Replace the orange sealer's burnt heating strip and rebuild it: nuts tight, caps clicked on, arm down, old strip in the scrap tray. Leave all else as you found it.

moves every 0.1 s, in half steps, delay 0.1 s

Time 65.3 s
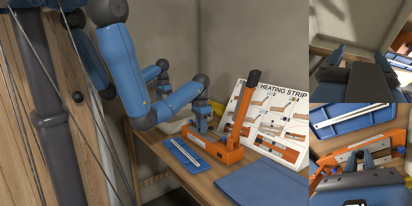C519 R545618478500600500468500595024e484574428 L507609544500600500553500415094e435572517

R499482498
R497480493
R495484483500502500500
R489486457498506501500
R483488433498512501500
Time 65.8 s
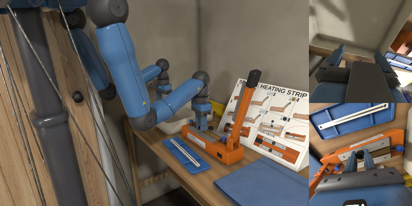C519 R545614476500600500469500595024e484574428 L507609544500600500553500415094e435572517

R480496415500520500500
R477506408500528500500
R479518411500540500500
R481528417498552501500
R481532421498560501500
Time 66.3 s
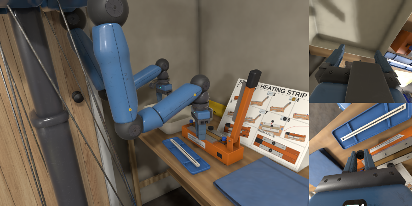C519 R540615454500600501492499600024e471576418 L507609544500600500553500415094e435572517

R481534423497562499500
R481534423497562499500
R481534423500562500500
R480534426500562500500
R481536428497560499500
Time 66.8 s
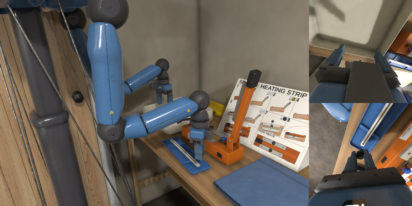C519 R535624433500600500548500588024e458575414 L507609544500600500553500415094e435572517

R486540441497548499500
R490542459500534500500
R495538478500518500500
R499532492
R499520498
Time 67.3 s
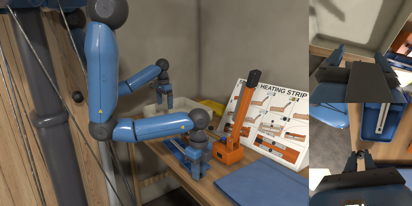C519 R531635419499600500578500562024e452574416 L507609544500600500553500415094e435572517

R500510500500500500514
R501504502500500500510
hold
hold
hold
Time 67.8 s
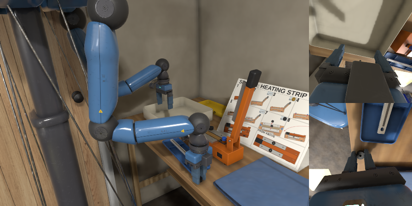C519 R531638419500600500578500562024e452574416 L507609544500600500553500415094e435572517

hold
hold
hold
R500492500
R500484500
R500480500
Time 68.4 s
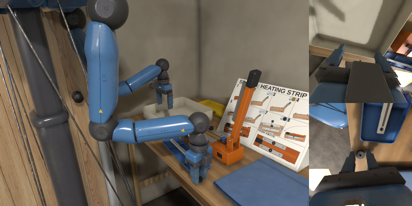C519 R531637419500600500578500562034e452574416 L507609544500600500553500415094e435572517

R502478504500504500500
R507466517500514500500
R514456533500526500500
R523454556500544500500
R529456570500556500500
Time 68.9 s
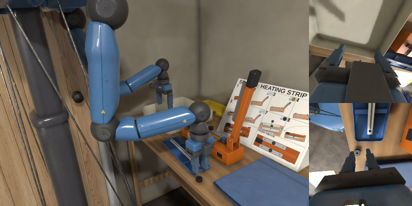C519 R534628424500600500587500550034e454575415 L507609544500600500553500415094e435572517

R532456578500562500500
R533456580500564500500
R533456581501562502500
R534460583503560501500
R536470587502554499500
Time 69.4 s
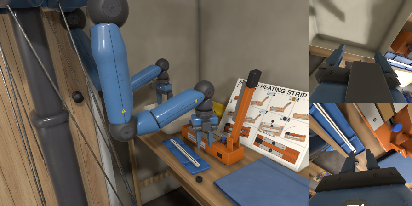C519 R542616446499600499600500494034e469576416 L507609544500600500553500415094e435572517

R535482591500544500500
R538492597500534500500
R540498598502528499500
R540500596502526499500
R536500589502524499500
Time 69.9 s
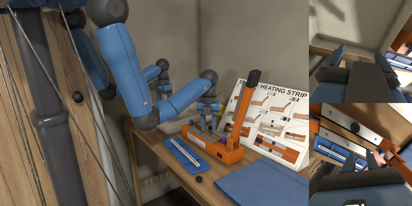C519 R553613472500600499591500459034e487574428 L507609544500600500553500415094e435572517

R527498567502518499500
R517498543502512499500
R508500519
R502500506
hold
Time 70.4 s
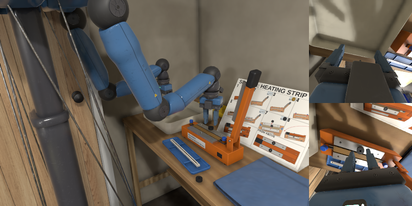C519 R558613485500600500585500448034e496569437 L507609544500600500553500415094e435572517

hold
hold
R500508500
R499518498
R499526498
R500528500
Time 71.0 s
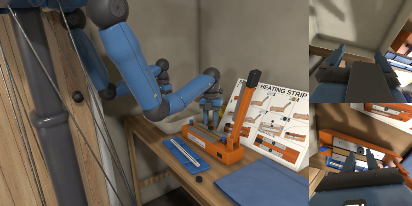C519 R558615485500600500585500448034e496570437 L507609544500600500553500415094e435572517

R500522500
R500514500
hold
hold
R500498500500500500481
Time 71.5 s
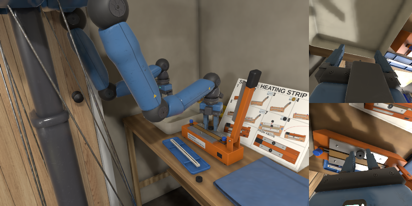C519 R558620485500600500585500448034e495570436 L507609544500600500553500415094e435572517

hold
hold
hold
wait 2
R500500500500496500500
R500500500500478500500
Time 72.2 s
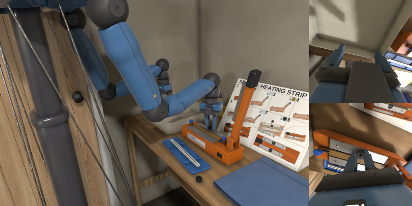C519 R558620485500600500585500448024e495570437 L507609544500600500553500415094e435572517

R500500500500454500500
R500500500500426500500
R500500500500404500500
R500500500500396500500
R500500500500394500500
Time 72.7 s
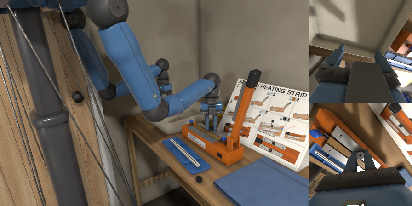C519 R558620485500600500600500498024e495570437 L507609544500600500553500415094e435572517

R499500498500394500500
R499500498500394500500
R499500498500394500500
R499500498500392500500
R499500498500394500500
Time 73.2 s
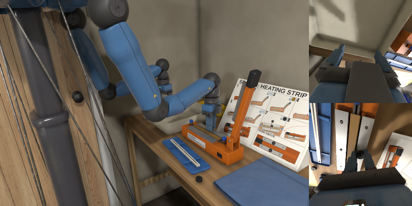C519 R558620485500600499555500584024e495570437 L507609544500600500553500415094e435572517

R499500498500394500500
R499500498500394500500
R499500498500394500500
R499500498500394500500
R498500496500394500500
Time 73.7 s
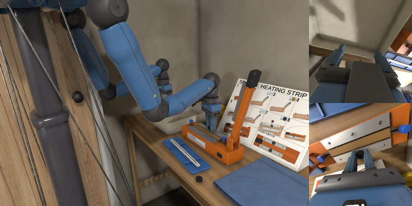C519 R558620485501600500458500591024e495570437 L507609544500600500553500415094e435572517

R498500496500392500500
R498500496498394501500
R498500496498394501500
R498500496500394500500
R500500496500394500500
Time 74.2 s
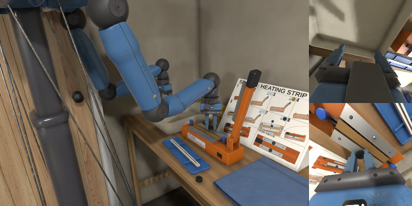C519 R558619485500600500401500513024e495570436 L507609544500600500553500415094e435572517

R500500496500394500500
R500500496499394498500
R501500497499394498500
R501500497499394498500
R501500497500394500500
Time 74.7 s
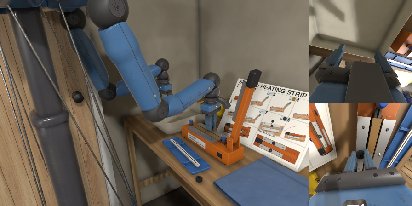C519 R558619485500600501436500423024e495570436 L507609544500600500553500415094e435572517

R501500497500394500500
R501500497499398498500
R501500497499416498500
R501500497500438500515
R501500497500468500510
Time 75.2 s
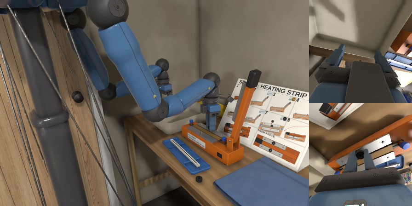C519 R558619485500600500524500403024e495570436 L507609544500600500553500415094e435572517

R501500497500490500500
hold
hold
hold
R501498502500504500500
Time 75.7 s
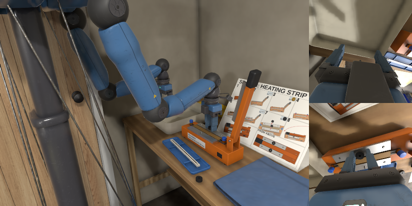C519 R558620485499600500538501408034e495570436 L507609544500600500553500415094e435572517

R501498502500522500500
R500500500500544500500
R499500498500570500500
R500500500500590500500
R500498500500600500500
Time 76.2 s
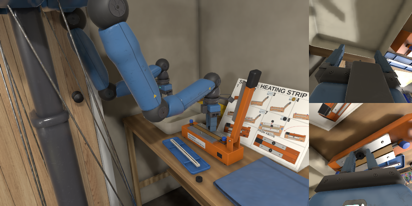C519 R558619485499600501507501400034e495570436 L507609544500600500553500415094e435572517

R498498501500602500500
R498500501500600500500
R500500500498600501500
R500500500498602501500
R500500500500602500500
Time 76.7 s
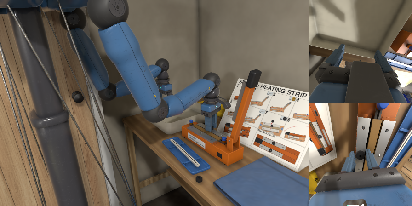C519 R558619485500600500423500436034e495570436 L507609544500600500553500415094e435572517

R500500500500600500500
R500498500500600500500
R500498500500600500500
R499500498500600500500
R499500498500602500500
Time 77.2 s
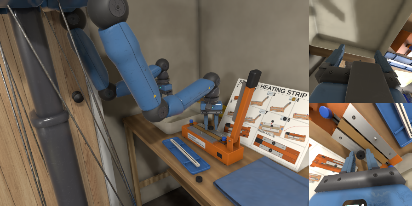C519 R558619485500600500404500527034e495570436 L507609544500600500553500415094e435572517

R500500500500602500500
R500500500500602500500
R500498500500600500500
R500498500500600500500
R500500500500602500500
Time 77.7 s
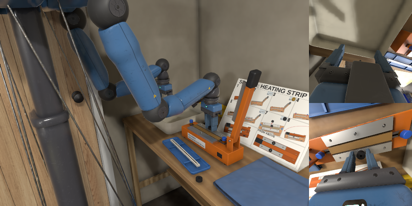C519 R558619485500600500467500594034e495570436 L507609544500600500553500415094e435572517

R498500501500602500500
R500498500500600500500
R500498500500600500500
R500500500500602500500
R498500501500600500500
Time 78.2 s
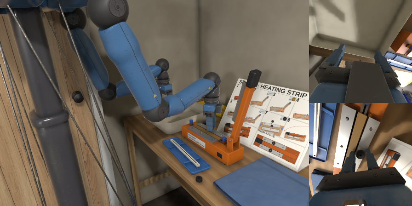C519 R558619485500600499558501581034e496570437 L507609544500600500553500415094e435572517

R500500500500600500500
R499500498500602500500
R499500498500602500500
R498500501500600500500
R500498500500596500500
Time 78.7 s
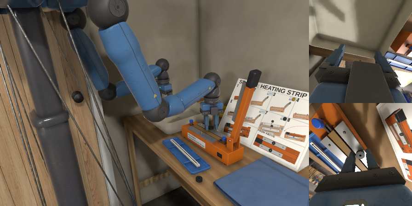C519 R558620485499600500600501499034e496570437 L507609544500600500553500415094e435572517

R500498500500580500500
R500500500499558498500
R500500500499530498500
R500500500500510500500
hold
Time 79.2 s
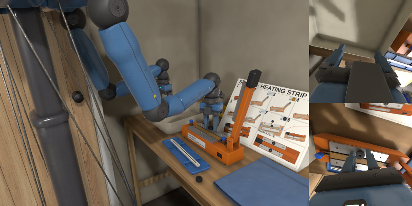C519 R558619485500600500580500439034e495570437 L507609544500600500553500415094e435572517

hold
R500498500500498500481
hold
hold
hold
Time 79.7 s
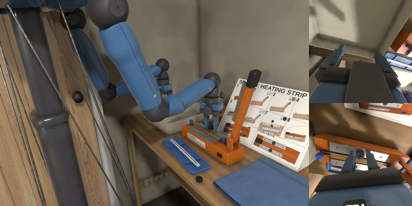C519 R558619485500600500579500439034e496570437 L507609544500600500553500415094e435572517

hold
hold
R499500498500498500500
R499500498500480500500
R499500498500456500500
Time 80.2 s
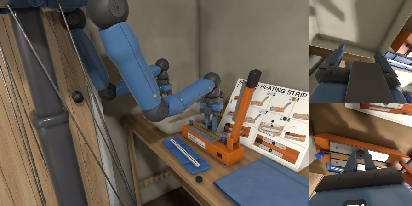C519 R558619485499600500581501441024e495570437 L507609544500600500553500415094e435572517

R499500498500430500500
R499500498500410500500
R499500498500400500500
R499500498500398500500
R499500498500398500500
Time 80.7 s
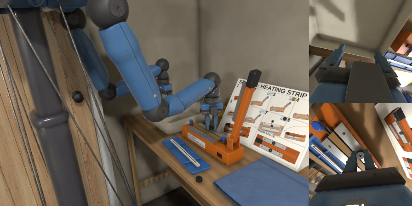C519 R558619485500600500599501514024e496570437 L507609544500600500553500415094e435572517

R499500498500398500500
R499500498500400500500
R499500498500400500500
R499500498500398500500
R499500498500398500500
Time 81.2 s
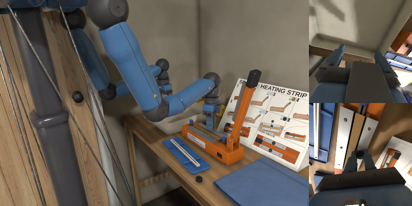C519 R558619485500600500546500589024e495570437 L507609544500600500553500415094e435572517

R499500498500400500500
R499500498500400500500
R499500498500398500500
R499500498500398500500
R499500498500398500500
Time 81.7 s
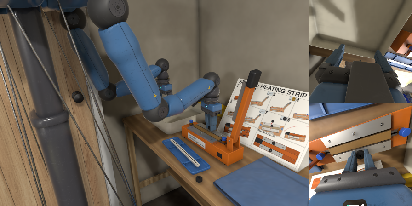C519 R558619485500600499453501588024e495570437 L507609544500600500553500415094e435572517

R499500498500400500500
R499500498500400500500
R499500498500398500500
R499500498500398500500
R501500497500400500500
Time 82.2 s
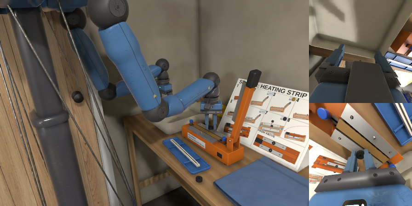C519 R558619485501600500401501512024e495570437 L507609544500600500553500415094e435572517

R501500497500400500500
R501500497500398500500
R501500497500398500500
R501500497500400500500
R501500497500400500500
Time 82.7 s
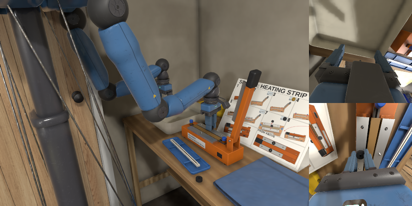C519 R558619485500600501433500426024e495570436 L507609544500600500553500415094e435572517

R501500497500398500500
R499500498500398500500
R499500498499402498500
R499500498500420500500
R499500498500444500515
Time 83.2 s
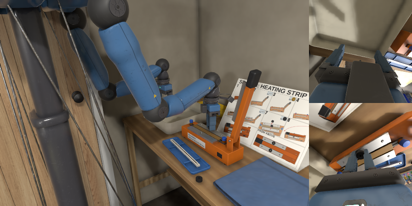C519 R558619485500600500520500402023e495570436 L507609544500600500553500415094e435572517

R499500498500470500511
hold
hold
R500498500500504500500
R500498500500522500500
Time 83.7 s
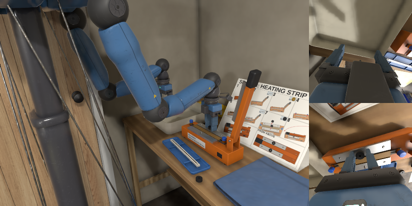C519 R558619485500600500538500407034e495570436 L507609544500600500553500415094e435572517

R500500500500544500500
R500500500500570500500
R500500500500590500500
R500498500500598500500
R500498500500602500500
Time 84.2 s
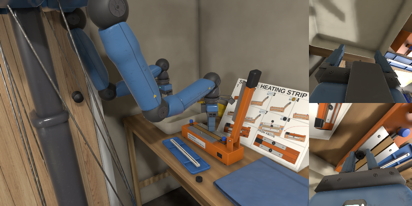C519 R558619485500600501479500402034e495570436 L507609544500600500553500415094e435572517

R500500500500602500500
R500500500500600500500
R500500500500600500500
R500500500500600500500
R498500501500602500500
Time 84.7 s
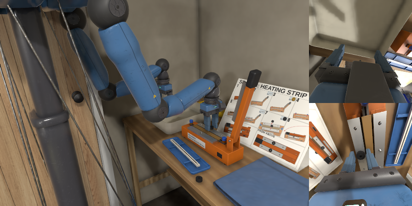C519 R558619485500600501408501461034e495570436 L507609544500600500553500415094e435572517

R498500501500602500500
R500498500500600500500
R499498498500600500500
R500500500500602500500
R500500500501602502500
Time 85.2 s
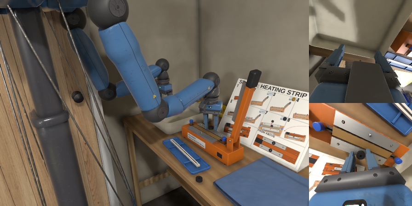C519 R558619485501600500415501553034e495570436 L507609544500600500553500415094e435572517

R500498500501600502500
R500498500500600500500
R500500500500600500500
R500500500500602500500
R499500498500602500500
